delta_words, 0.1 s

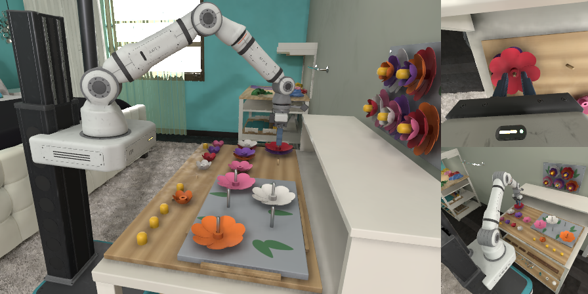R 242 324 1052, 0 100 0, -19 0 -98, 26. Base. Camera 1148, 0 32 95, 100 -1 0

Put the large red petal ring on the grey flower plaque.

R left 1 down 13 near 1 tipaway 0
